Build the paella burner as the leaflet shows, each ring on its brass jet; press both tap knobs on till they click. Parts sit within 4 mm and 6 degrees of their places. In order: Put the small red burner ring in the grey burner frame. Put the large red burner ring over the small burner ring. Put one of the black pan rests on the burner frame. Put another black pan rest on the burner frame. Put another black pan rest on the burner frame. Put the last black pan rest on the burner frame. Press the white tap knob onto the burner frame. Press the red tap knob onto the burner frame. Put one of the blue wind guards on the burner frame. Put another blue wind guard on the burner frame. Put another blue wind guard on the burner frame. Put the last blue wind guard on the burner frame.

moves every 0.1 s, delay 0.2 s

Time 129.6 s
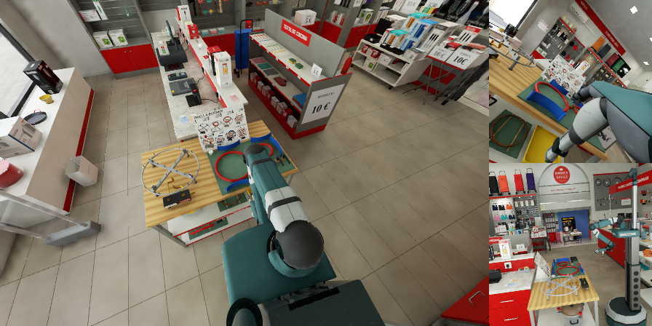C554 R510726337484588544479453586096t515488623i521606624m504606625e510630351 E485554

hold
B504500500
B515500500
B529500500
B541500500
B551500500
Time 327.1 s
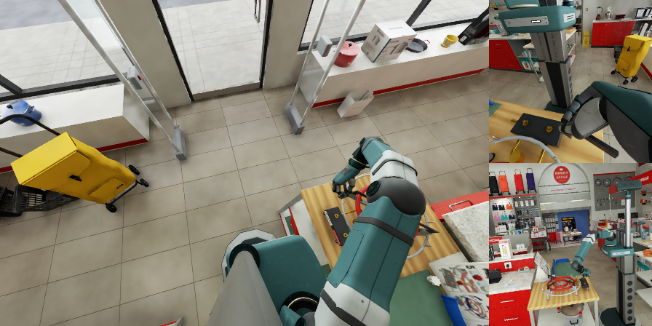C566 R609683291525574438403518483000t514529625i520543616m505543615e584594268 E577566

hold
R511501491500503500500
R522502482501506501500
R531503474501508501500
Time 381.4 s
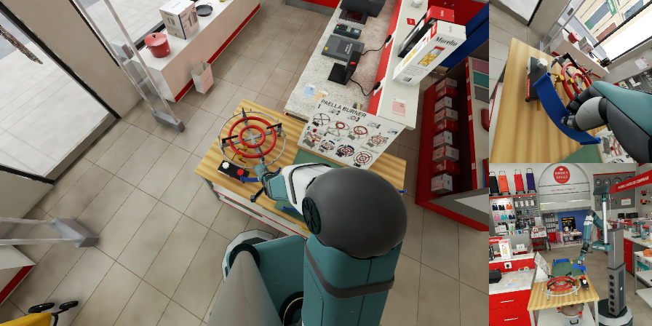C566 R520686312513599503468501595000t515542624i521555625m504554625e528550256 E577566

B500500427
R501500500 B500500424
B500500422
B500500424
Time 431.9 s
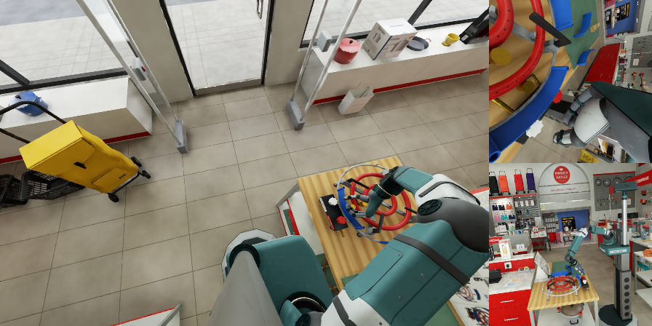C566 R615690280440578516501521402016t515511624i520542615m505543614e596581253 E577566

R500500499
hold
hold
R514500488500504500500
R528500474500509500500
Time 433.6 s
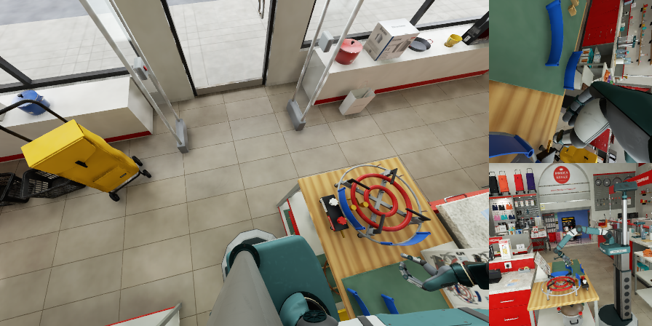C566 R654690220458577549444521420016t515511624i520542615m505543614e619588209 E577566

R505501438499515500500
R501500437500515500500
R497502439500514500500
R495506443500513500500
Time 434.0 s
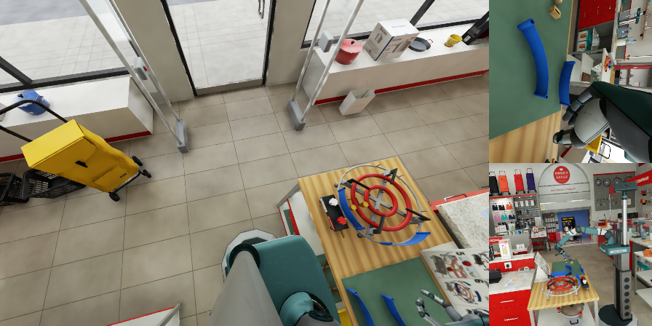C566 R659690188473577558425521437016t515511624i520542615m505543614e619591185 E577566

R494517456500511501500
R495528471500507501500
R498534487499504500500
R500534497
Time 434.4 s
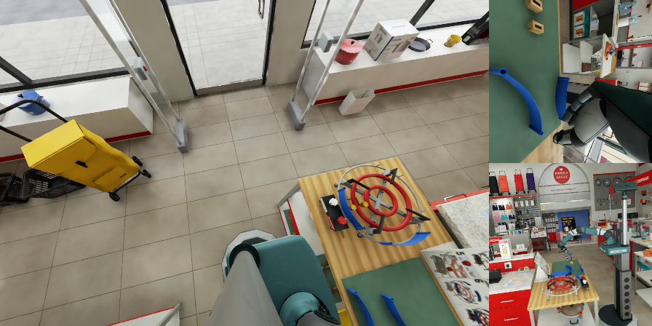C566 R657694167482576563415521451016t515511624i520542615m505543614e618596173 E577566

R500528501
R500519501
R500510501
hold
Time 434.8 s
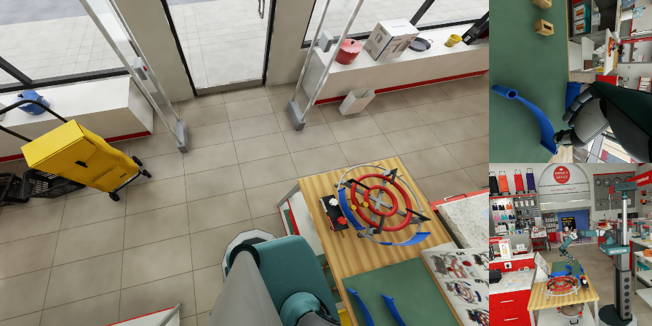C566 R656708163484576563414520454016t515511624i520542615m505543614e618609170 E577566

hold
hold
hold
hold
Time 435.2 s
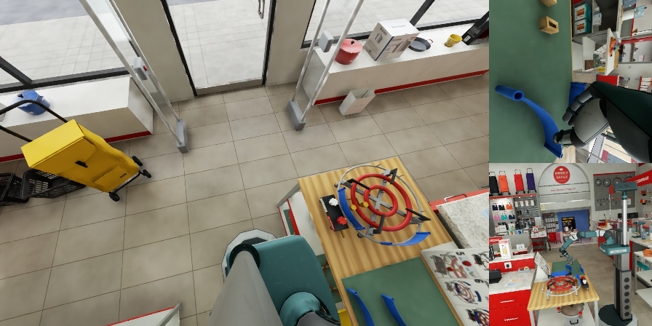C566 R656710163484576563414520454016t515511624i520542615m505543614e619611170 E577566

R501500500
hold
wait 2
R499504502500499500500
R499509503
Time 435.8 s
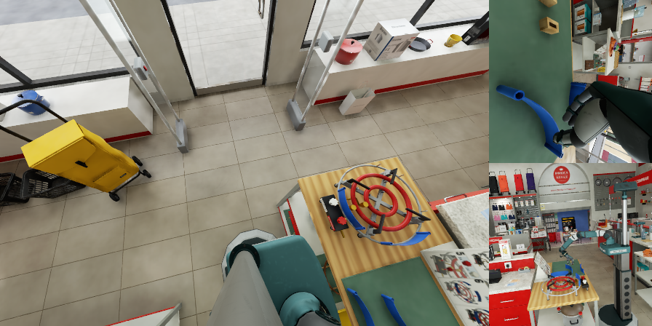C566 R657710163485576563414520454016t515511624i520542615m505543614e619611170 E577566

R500514502
R500517501
R501516500
R502513501
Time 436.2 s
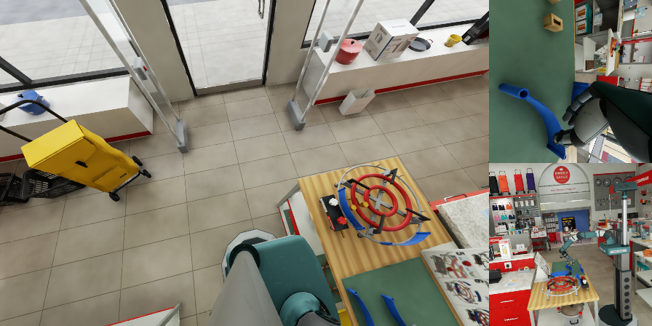C566 R656714164484576563414520453016t515511624i520542615m505543614e619614170 E577566

R502509502
R503504501
R502501500500500499500
hold
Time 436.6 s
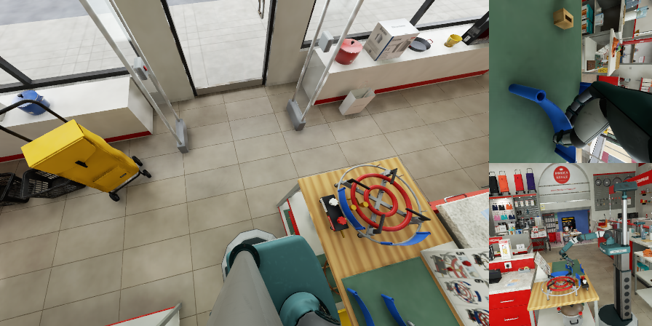C566 R657720165484576562414520453016t515511624i520542615m505543614e618621171 E577566

hold
R500499500500500500500t500517500
Rt499519501
Rt500524498
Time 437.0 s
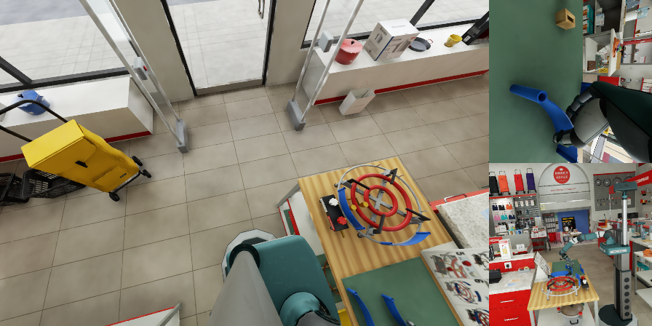C566 R657720165484577562414521453016t515511624i520542615m505543614e618622171 E577566

Rt502525495
Rt504527492
Rt504529489i500497500m500498499
Rt504530487i500494499m500495498
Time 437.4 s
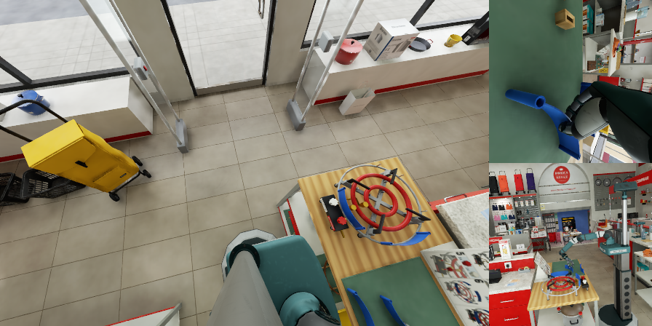C566 R657720165484577562414521453000t514531625i520543616m505544615e618621171 E577566

Ri499491497m501492496
Ri498489494m501489493
Ri497486491m502488491
R500501501
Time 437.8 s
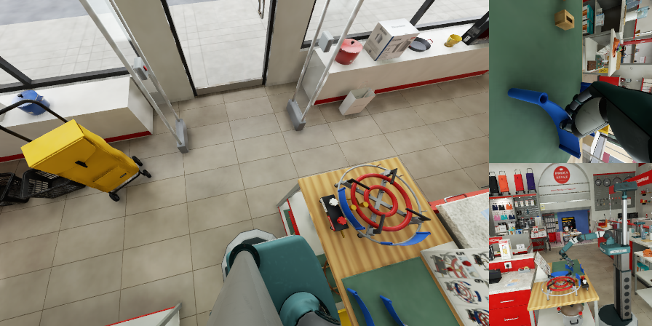C566 R658719165484577562414521453000t515534624i522545619m505546616e619621171 E577566

hold
R500500500
R500494500
R501486502501499499500
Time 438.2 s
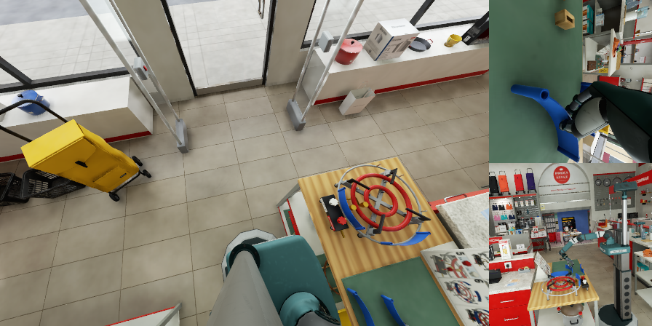C566 R658720165484577562414521453000t515533624i521544618m504544616e619621171 E577566

R507478512504492496500
R514473523507484492500
R520476533509478488500
R522480540511473486500
